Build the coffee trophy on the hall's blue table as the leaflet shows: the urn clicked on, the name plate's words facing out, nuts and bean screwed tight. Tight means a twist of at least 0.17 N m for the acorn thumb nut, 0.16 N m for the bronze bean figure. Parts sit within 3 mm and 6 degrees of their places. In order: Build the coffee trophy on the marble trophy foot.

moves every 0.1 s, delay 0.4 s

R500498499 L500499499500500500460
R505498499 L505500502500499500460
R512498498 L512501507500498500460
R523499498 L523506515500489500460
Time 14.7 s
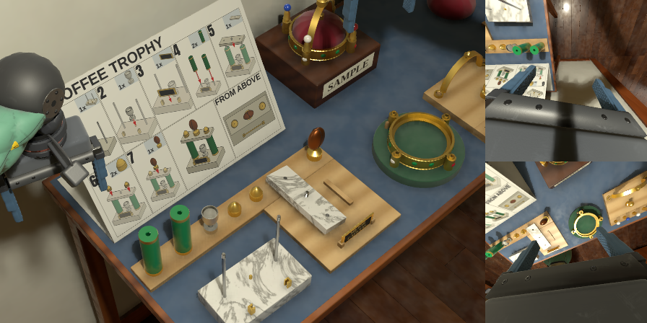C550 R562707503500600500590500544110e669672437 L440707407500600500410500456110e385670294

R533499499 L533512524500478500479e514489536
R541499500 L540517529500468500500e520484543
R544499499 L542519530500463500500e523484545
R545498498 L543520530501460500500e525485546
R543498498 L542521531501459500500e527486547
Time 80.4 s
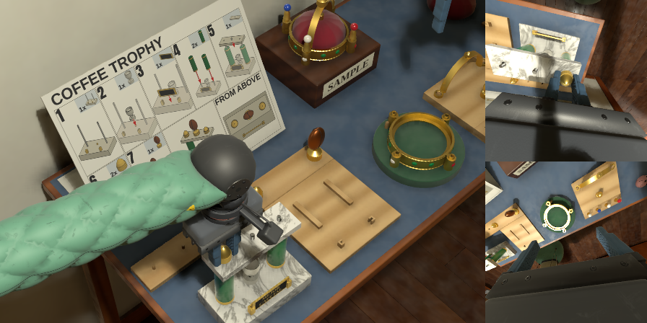C550 R599707503500600500590500544110e695682426 L496742406499600500415500447022e395680332

hold
hold
L500499499500500500514
hold
hold
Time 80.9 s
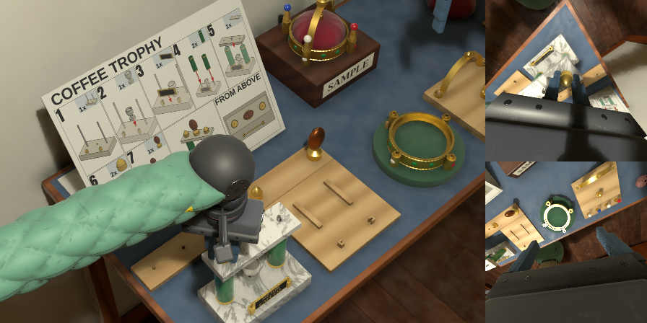C550 R599707503500600500590500544110e695682426 L496742406500600500402500522022e393687334

hold
hold
L500498498500490500500
L500498498500475500500e503493501
L500499499500459500500
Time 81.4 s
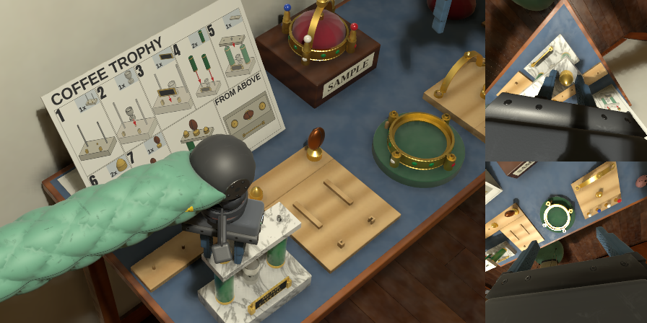C550 R599707503500600500590500544110e695682426 L496743407500600500403500522036e393687334

L499498499500449500500e504487499
L499499499500443500500
L499498499501442500500e505485499
L500499498501443500500
L500498498501443500500e506484499
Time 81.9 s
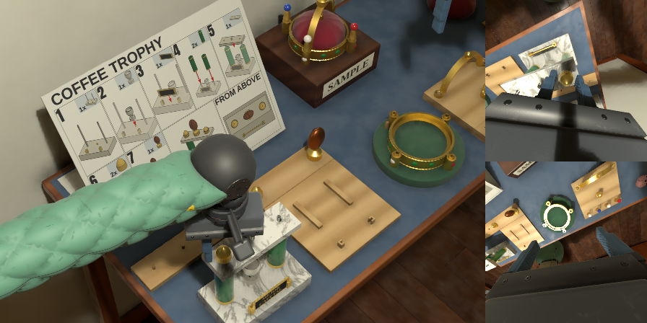C550 R599707503500600500590500544110e695682426 L497743406500600500402499481036e394684333

L500499499500442500500
L499498499500441500500e507482499
L499499499501442500500
L500498498501441500500e508481498
L500499498500443499500
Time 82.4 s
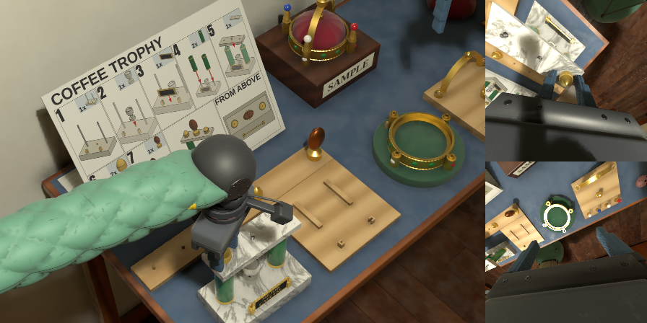C550 R599707503500600500590500544110e695682426 L496742406499600500475499403036e397674331

L500498499500442500500e510481499
L499499499500443500500
L500498499501443500500e512479498
L499498498501441500500
L500498498500441500500e515476499
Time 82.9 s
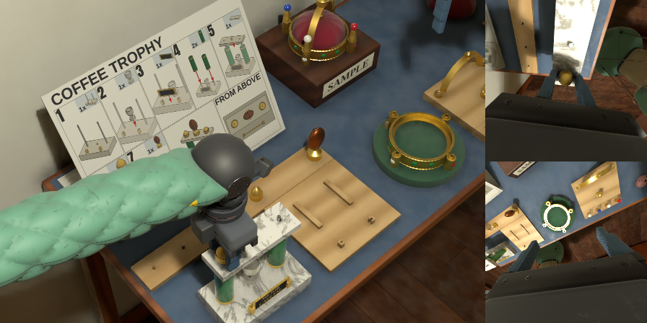C550 R599707503500600500590500544110e695682426 L496743406500600499572499430036e400663328

L500499498500442500500
L500498499500442500500
L499499499500441500500e518476499
L499498499500442500500
L500498499500447501500
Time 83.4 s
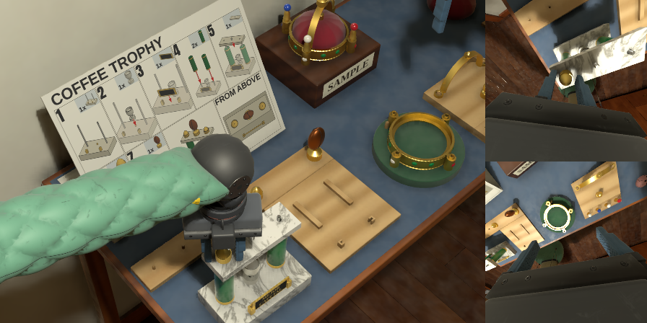C550 R599707503500600500590500544110e695682426 L496743406501600499599500515036e405654325

L500498499500455501500e519479501
L499499499501469500500
L499499498501485500500
hold
L500499499500500500464
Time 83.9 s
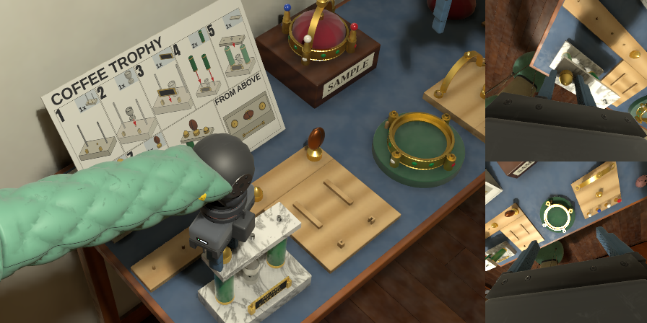C550 R599707503500600500590500544110e695682426 L496743406500600499541500591036e414640322

hold
hold
hold
L500498498500501500500
L500498498500510500500
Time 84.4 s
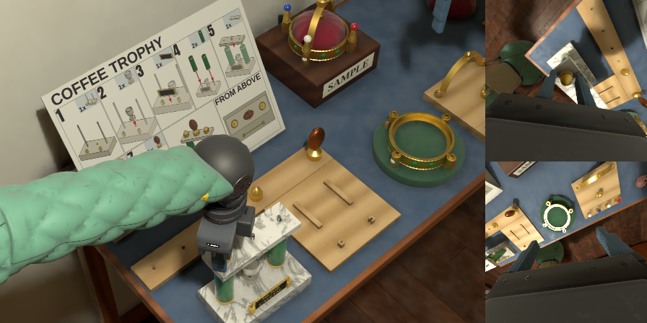C550 R599707503500600500590500544110e695682426 L496743406500600500521500598030e418636321

L500498499500525500500
L500499499500541500500e484524511
L500499499500552500500
L500499499500556500500e482530513
L500499499500558500500
L500499499499558500500e484530513
